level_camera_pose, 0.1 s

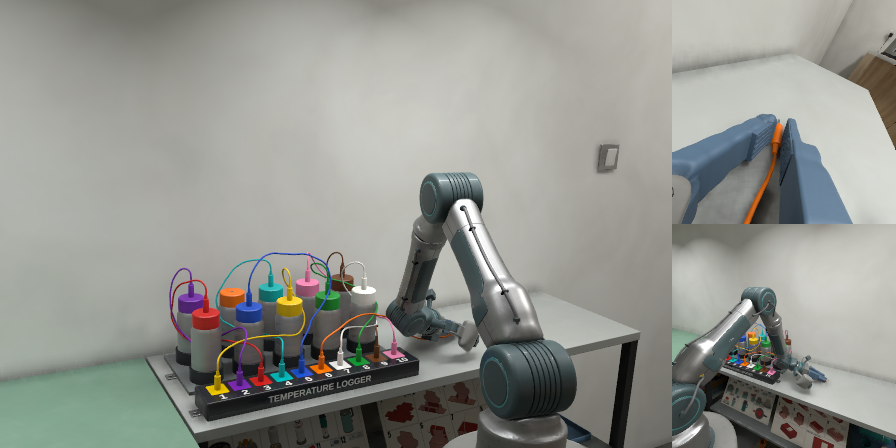R 342 672 1737, 62 38 68, 75 -5 -66, 11. Base. Camera 691, 1 22 98, 100 -3 0
R585668684562538568575495434011 B500500500

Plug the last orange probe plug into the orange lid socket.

R585660680565543563571494430000
